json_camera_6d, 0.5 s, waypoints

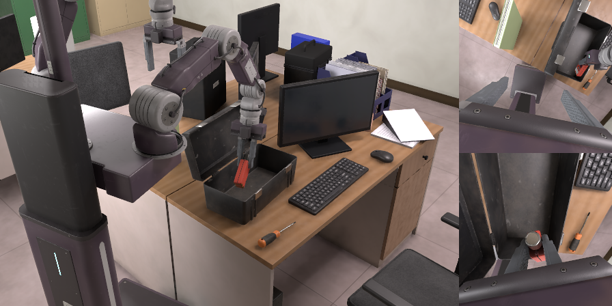R 54 36 1647, -8 95 29, 93 18 -32, 27. L -201 -265 1527, 1 85 52, 88 24 -42, 110. Camera 1058, -1 -85 -52
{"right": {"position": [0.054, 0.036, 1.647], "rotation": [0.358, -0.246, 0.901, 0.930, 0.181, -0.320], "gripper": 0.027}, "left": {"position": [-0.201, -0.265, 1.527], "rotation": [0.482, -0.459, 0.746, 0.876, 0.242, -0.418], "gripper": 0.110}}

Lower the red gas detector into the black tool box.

{"right": {"position": [0.057, 0.110, 1.695], "rotation": [0.358, -0.247, 0.900, 0.930, 0.180, -0.321], "gripper": 0.023}, "left": {"position": [-0.200, -0.265, 1.528], "rotation": [0.482, -0.460, 0.746, 0.876, 0.241, -0.418], "gripper": 0.110}}
